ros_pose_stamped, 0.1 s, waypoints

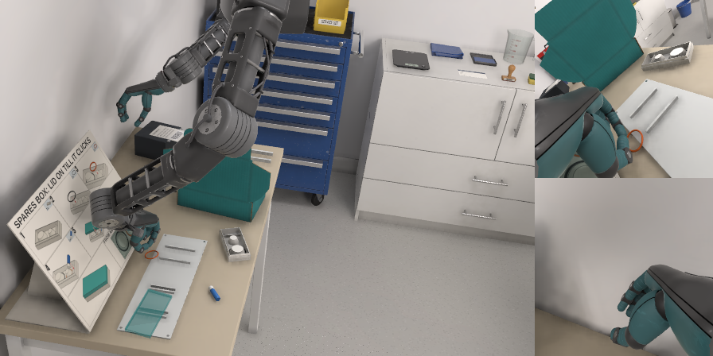R 316 -144 189, 30 23 -93, 91 -37 21, 26, tips 15 27 125, 21 67 125, 4 67 125, -13 68 121. L 290 261 33, -6 -8 -100, 63 77 -9, 0, tips 17 -40 106, 19 -52 108, 6 -44 69, -10 -41 61. Base. Camera 333 1517 1017, -22 -83 -52, -97 21 9
right_pose: {position: {x: 0.3156, y: -0.1441, z: 0.1891}, orientation: {x: -0.804, y: -0.562, z: -0.193, w: 0.007}}
right_gripper: {position: 0.0257}
right_thumb: {thumb_x: 0.0153, thumb_y: 0.0267, thumb_z: 0.1247}
right_index: {index_x: 0.0209, index_y: 0.0672, index_z: 0.1255}
right_middle: {middle_x: 0.0037, middle_y: 0.0675, middle_z: 0.1254}
right_ring: {ring_x: -0.0125, ring_y: 0.0677, ring_z: 0.1215}
left_pose: {position: {x: 0.2896, y: 0.2608, z: 0.0333}, orientation: {x: -0.337, y: -0.940, z: 0.045, w: 0.014}}
left_gripper: {position: 0.0000}
left_thumb: {thumb_x: 0.0174, thumb_y: -0.0401, thumb_z: 0.1062}
left_index: {index_x: 0.0192, index_y: -0.0516, index_z: 0.1076}
left_middle: {middle_x: 0.0063, middle_y: -0.0436, middle_z: 0.0686}
left_ring: {ring_x: -0.0099, ring_y: -0.0410, ring_z: 0.0610}
base: {forward: 0.0000, left: 0.0000, turn_left: 0.000}

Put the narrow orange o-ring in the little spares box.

right_pose: {position: {x: 0.3151, y: -0.1428, z: 0.1888}, orientation: {x: -0.804, y: -0.562, z: -0.193, w: 0.007}}
right_gripper: {position: 0.0259}
right_thumb: {thumb_x: 0.0152, thumb_y: 0.0267, thumb_z: 0.1247}
right_index: {index_x: 0.0216, index_y: 0.0678, index_z: 0.1255}
right_middle: {middle_x: 0.0042, middle_y: 0.0674, middle_z: 0.1255}
right_ring: {ring_x: -0.0125, ring_y: 0.0681, ring_z: 0.1215}
left_pose: {position: {x: 0.2826, y: 0.2599, z: 0.0393}, orientation: {x: -0.293, y: -0.956, z: 0.034, w: -0.015}}
left_thumb: {thumb_x: 0.0174, thumb_y: -0.0341, thumb_z: 0.1072}
left_index: {index_x: 0.0181, index_y: -0.0596, index_z: 0.1076}
left_middle: {middle_x: 0.0063, middle_y: -0.0436, middle_z: 0.0706}
left_ring: {ring_x: -0.0099, ring_y: -0.0400, ring_z: 0.0650}
base: {forward: 0.0001, left: -0.0001, turn_left: 0.000}
